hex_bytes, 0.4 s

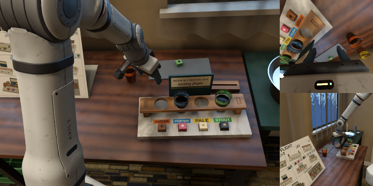R -34 655 610, 19 96 22, -76 1 65, 70. Base. Camera 789, -8 77 63, 99 10 0

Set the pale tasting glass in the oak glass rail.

59EC7B8E77BF90E71C5C5800800800
